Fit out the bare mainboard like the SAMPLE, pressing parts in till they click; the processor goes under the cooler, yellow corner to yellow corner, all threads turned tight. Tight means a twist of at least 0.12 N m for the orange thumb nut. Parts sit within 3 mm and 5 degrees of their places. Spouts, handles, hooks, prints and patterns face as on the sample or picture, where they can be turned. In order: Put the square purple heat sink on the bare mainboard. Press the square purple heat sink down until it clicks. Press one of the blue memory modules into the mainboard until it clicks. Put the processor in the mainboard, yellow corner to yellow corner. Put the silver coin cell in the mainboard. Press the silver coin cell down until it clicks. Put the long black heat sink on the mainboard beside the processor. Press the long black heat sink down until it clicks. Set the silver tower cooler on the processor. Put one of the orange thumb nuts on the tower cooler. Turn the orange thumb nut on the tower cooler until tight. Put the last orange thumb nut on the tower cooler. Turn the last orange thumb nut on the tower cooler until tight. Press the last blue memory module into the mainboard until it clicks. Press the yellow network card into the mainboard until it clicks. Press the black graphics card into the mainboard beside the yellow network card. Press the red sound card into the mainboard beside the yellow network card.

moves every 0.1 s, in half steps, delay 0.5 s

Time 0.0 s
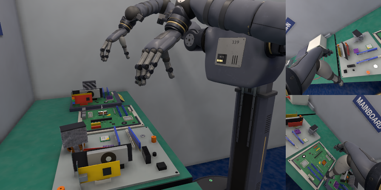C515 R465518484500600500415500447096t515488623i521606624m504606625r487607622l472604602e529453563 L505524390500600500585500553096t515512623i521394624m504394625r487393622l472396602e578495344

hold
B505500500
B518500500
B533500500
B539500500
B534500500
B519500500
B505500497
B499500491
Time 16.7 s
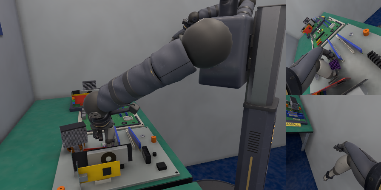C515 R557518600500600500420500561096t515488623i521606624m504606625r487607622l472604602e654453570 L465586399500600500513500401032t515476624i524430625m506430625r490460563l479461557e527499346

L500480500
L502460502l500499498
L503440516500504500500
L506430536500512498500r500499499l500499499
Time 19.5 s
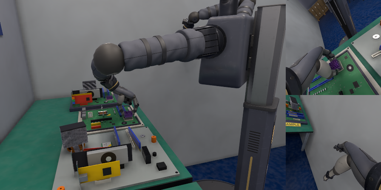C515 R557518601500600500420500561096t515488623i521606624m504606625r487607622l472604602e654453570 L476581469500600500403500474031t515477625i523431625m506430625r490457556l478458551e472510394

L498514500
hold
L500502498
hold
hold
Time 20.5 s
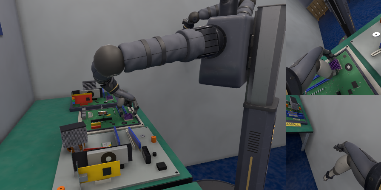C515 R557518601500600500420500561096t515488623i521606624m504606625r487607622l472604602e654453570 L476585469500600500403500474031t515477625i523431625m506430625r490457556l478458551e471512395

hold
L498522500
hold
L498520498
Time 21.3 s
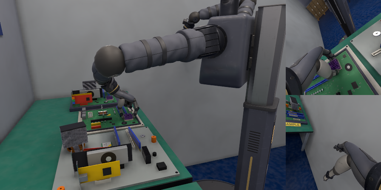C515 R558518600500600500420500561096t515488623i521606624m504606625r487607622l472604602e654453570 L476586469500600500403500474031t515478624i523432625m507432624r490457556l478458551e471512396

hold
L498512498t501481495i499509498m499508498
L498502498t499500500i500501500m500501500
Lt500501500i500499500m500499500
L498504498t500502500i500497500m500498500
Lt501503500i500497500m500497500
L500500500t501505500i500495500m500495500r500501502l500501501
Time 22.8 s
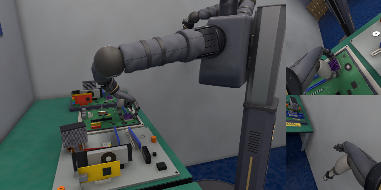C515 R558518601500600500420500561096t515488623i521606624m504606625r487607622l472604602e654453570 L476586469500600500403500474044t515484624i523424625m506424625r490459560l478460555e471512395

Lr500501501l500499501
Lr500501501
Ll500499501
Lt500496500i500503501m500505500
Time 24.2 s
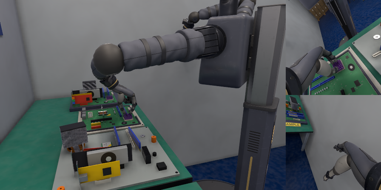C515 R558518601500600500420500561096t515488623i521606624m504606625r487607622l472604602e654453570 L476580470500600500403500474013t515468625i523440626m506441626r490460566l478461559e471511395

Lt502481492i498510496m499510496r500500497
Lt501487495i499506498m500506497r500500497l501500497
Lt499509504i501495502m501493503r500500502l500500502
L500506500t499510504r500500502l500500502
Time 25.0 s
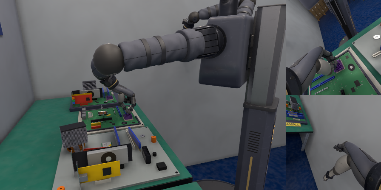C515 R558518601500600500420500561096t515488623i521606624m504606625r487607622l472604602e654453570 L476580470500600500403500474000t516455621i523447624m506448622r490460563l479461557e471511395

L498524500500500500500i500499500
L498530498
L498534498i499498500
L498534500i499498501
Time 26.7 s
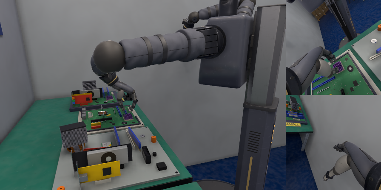C515 R558518601500600500420500561096t515488623i521606624m504606625r487607622l472604602e654453570 L476574465500600500404499474020t515471625i523435626m506435626r490460566l478461559e473508390

L519502401498496500500
L517504409500496500500
L514506421e560492459
L511516450498498498500
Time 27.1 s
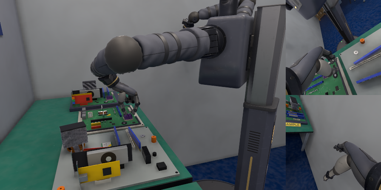C515 R557518600500600500420500561096t515488623i521606624m504606625r487607622l472604602e654453570 L480572444500600500405500470017t515469625i524437626m506437626r490460566l478461559e486505371

L503524480
L500518494
hold
L500500500
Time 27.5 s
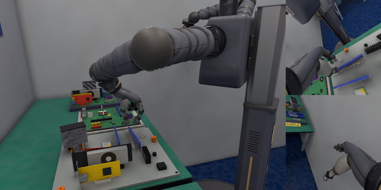C515 R557518600500600500420500561096t515488623i521606624m504606625r487607622l472604602e654453570 L484572422499600501406500466017t515469625i524437626m506437626r490460566l478461559e503501357

hold
hold
hold
hold
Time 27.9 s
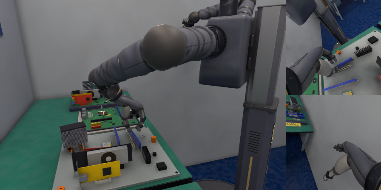C515 R557518601500600500420500561096t515488623i521606624m504606625r487607622l472604602e654453570 L486576415500600500406500465017t515469625i524437626m506437626r490460566l478461559e507501354

hold
L498514500502500502500
L498530500
L498530500
L500522502
L500512502
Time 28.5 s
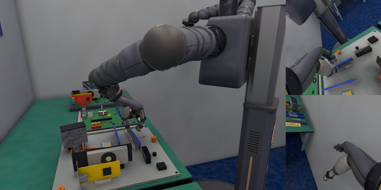C515 R557518601500600500420500561096t515488623i521606624m504606625r487607622l472604602e654453570 L485576415500600500406500466017t515469625i524437626m506437626r490460566l478461559e507501354

hold
hold
Lt500495500i500506500m500505500
Lt500494500i500507500m500506500
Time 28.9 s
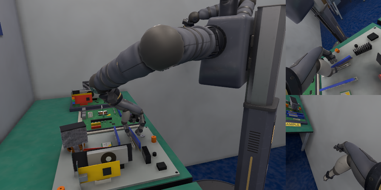C515 R557518600500600500420500561096t515488623i521606624m504606625r487607622l472604602e654453570 L485581415499600500406500466017t515469625i524437626m506437626r490460566l478461559e506501355

Lt500494499i500507499m500506499
Lt500494499i499507499m500506499
Lt500495500i500506500m500506500
Lt500497499i499502499m500501499
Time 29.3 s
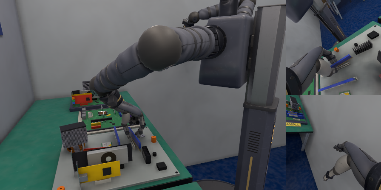C515 R558518600500600500420500561096t515488623i521606624m504606625r487607622l472604602e654453570 L485582415499600501406500466017t515469625i524437626m506438626r490460566l478461559e505501355

Lt501488495i498505497m500504497r500499498l501500498
L500502498t502479491i497508496m500508495r500500497
Lt503478491i498510496m499510495r500500497l501500497
Li498511495m499511494r500500497
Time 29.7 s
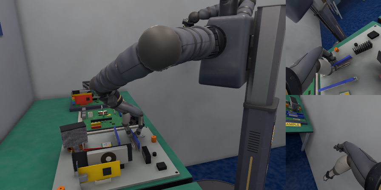C515 R557518600500600500420500561096t515488623i521606624m504606625r487607622l472604602e654453570 L485582415499600501406500466003t515464625i524445626m506445626r490460566l478461559e505501355

Lr500500497l501500498
Lr500500497l500500498
Lt503479491m499510495r500500497l500500498
L500496500
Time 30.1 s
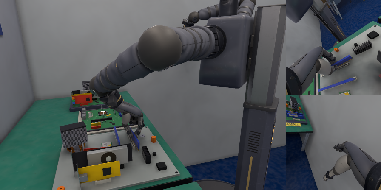C515 R557518600500600500420500561096t515488623i521606624m504606625r487607622l472604602e654453570 L485582415499600501406500466001t515461624i523446625m507445625r490460564l479461558e505501355

L500480500r500499497l500499498
L498464508
L490466540
L480478573r499499499l500499499
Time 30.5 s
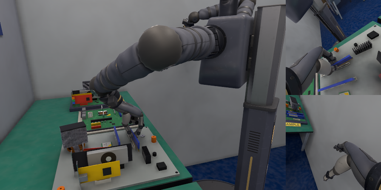C515 R557518600500600500420500561096t515488623i521606624m504606625r487607622l472604602e654453570 L485582415499600501406500466001t515462624i524446625m506445625r490460560l479461555e505501355

L469486594500502500500
L466490604500504498500
L468492606500504498500r500498499l500499499
L468492606500504500500e421508584
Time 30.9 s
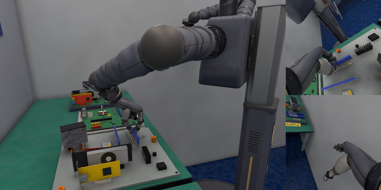C515 R558518600500600500420500561096t515488623i521606624m504606625r487607622l472604602e654453570 L485577416499600501406500465001t515461624i524446625m505445625r490459557l479460552e506501355

L468490606500504500500
L468490606502504500500
L468494606502504500500
L468492606502504500500
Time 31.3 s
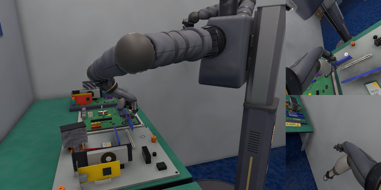C515 R557518601500600500420500561096t515488623i521606624m504606625r487607622l472604602e654453570 L478574438500600500405500467001t515461624i524446625m505445625r490458556l478459552e491504365

L468492606500504500500
L468494604500504500500e468500604
L471496597502504500500
L476500581
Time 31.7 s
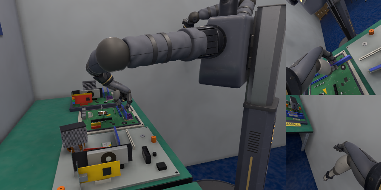C515 R557518601500600500420500561096t515488623i521606624m504606625r487607622l472604602e654453570 L471572462501600500404501470001t515461624i524446625m505445625r490457556l478458551e476506385

L487514547
L495524516
L498518500
hold
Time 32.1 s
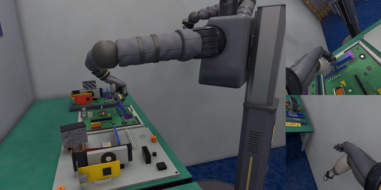C515 R557518600500600500420500561096t515488623i521606624m504606625r487607622l472604602e654453570 L464571485502600500404502474001t515461624i524446625m505445625r490457556l478458551e467508409

R500500500
hold
hold
hold
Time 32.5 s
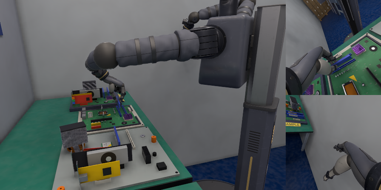C515 R557518601500600500420500561096t515488623i521606624m504606625r487607622l472604602e654453570 L462574494502600501403502474001t515461624i524446625m505445625r490457556l478458551e465510421

hold
L500508500498498504500
L500516502498496506500
L500520502498498504500
L500520500
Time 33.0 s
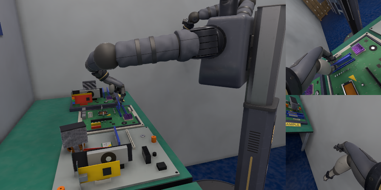C515 R557518601500600500420500561096t515488623i521606624m504606625r487607622l472604602e654453570 L462574494501600501403502474001t515461624i524446625m505445625r490457556l478458551e465510421

L500520498
L500518500
hold
hold
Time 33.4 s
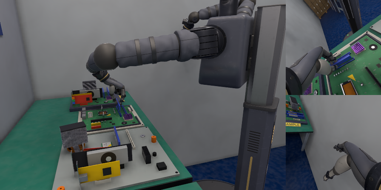C515 R557518601500600500420500561096t515488623i521606624m504606625r487607622l472604602e654453570 L461577494499600500404499472001t515461624i524446625m505445625r490457556l478458551e465511421

L500512500500500500500
hold
L498510498t502480492
L498508498
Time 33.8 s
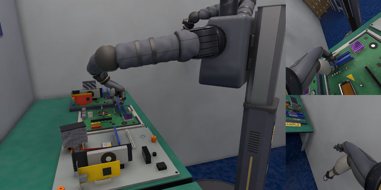C515 R558518600500600500420500561096t515488623i521606624m504606625r487607622l472604602e654453570 L461579494498600499404498473000t515461624i524446625m505445625r490457556l478458551e466512422

L498498498e500492498
L498486498e498486500
L500474500
L502470500
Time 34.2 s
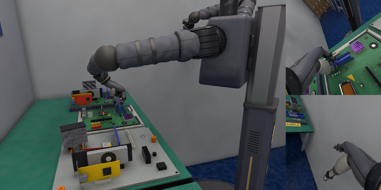C515 R558518600500600500420500561096t515488623i521606624m504606625r487607622l472604602e654453570 L462580494498600500404498473000t515461623i524446625m505445625r490457556l478458551e466512421

L500480500
hold
hold
hold
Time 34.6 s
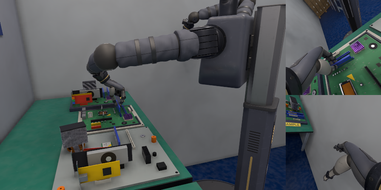C515 R557518601500600500420500561096t515488623i521606624m504606625r487607622l472604602e654453570 L461578494498600499404498473001t515461624i524446625m505445625r490457556l478458551e465511421

hold
hold
hold
hold
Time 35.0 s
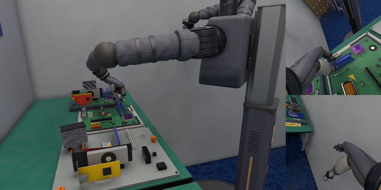C515 R557518601500600500420500561096t515488623i521606624m504606625r487607622l472604602e654453570 L461574494498600500404498473001t515461624i524446625m505445625r490457556l478458551e465509421

L500506500503500490500
L500512498507498482500
L498516498505498486500
L498516498502500494500
L500510500
hold
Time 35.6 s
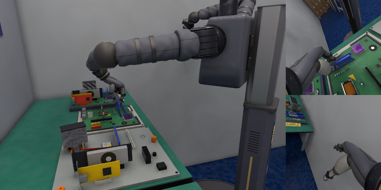C515 R557518601500600500420500561096t515488623i521606624m504606625r487607622l472604602e654453570 L461574494499600500404499473001t515461624i524446625m505445625r490457556l478458551e465509421

L502500502500500500500
hold
hold
hold
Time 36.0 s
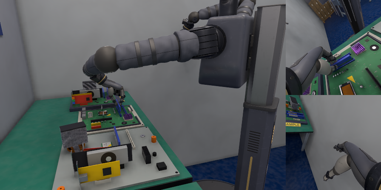C515 R557518600500600500420500561096t515488623i521606624m504606625r487607622l472604602e654453570 L461578494508600503404508472001t515461624i524446625m505445625r490457556l478458551e466513422

hold
L500506500
L498512500
L498514500
L498512500
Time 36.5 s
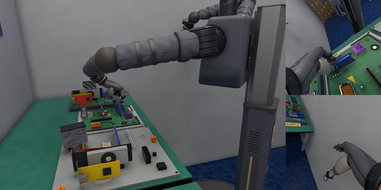C515 R557518600500600500420500561096t515488623i521606624m504606625r487607622l472604602e654453570 L462578494508600503404508472001t515461624i524446625m505445625r490457556l478458551e466514422

hold
hold
L500500498
hold
Lt503476490i497514494m500513493
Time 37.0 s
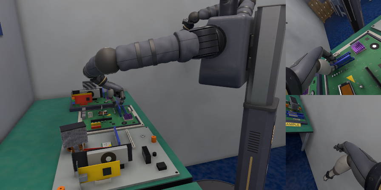C515 R557518601500600500420500561096t515488623i521606624m504606625r487607622l472604602e654453570 L461580494508600503404508472001t515461624i524446625m505445625r490457556l478458551e466515422

L498506500t504470485i496517492m500516491
L498514500t504469485
L500518498i494517492
L498524498m501516491
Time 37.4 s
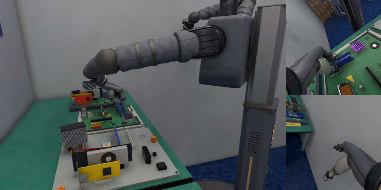C515 R557518601500600500420500561096t515488623i521606624m504606625r487607622l472604602e654453570 L461581494508600503404508472001t515461624i524446625m505445625r490457556l478458551e466515422

L498524498
L498522498498500498500t504468483i493515493
L498522496
hold
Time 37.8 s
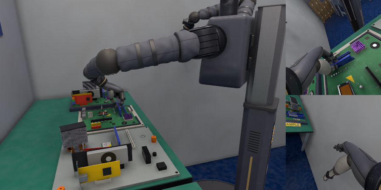C515 R558518600500600500420500561096t515488623i521606624m504606625r487607622l472604602e654453570 L461581494508600503404508472000t515461624i527447625m503446625r490457556l478458551e466515423

L500520496t502476489i497513495m497512494
L500510496t501492497i500505498m499504498e500496498
L500502496t500501500i501500500m501500500e498490500
L500500498t500502500i500498500m501499500e500496498
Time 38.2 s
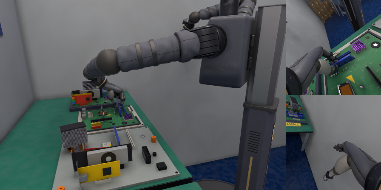C515 R558518600500600500420500561096t515488623i521606624m504606625r487607622l472604602e654453570 L461582495508600503405509471000t516460623i525446625m508446625r490457556l478458551e466516423

Lt500503500i500497499m501498499
Li500498499m500498499
Lt501502500i500498500
Lt501500500
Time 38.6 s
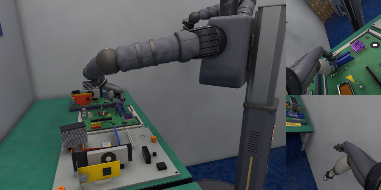C515 R558518600500600500420500561096t515488623i521606624m504606625r487607622l472604602e654453570 L461582495508600503405509472001t516461623i525445625m507444625r490457556l478458551e466515423

Lt500501501m499498501r500502504l501502503
Lt499501501i499499500r500501504l500501503
Lt499502501m499499501r500502507l501502505
L500490500t499501500m499500500r500500504l500501503
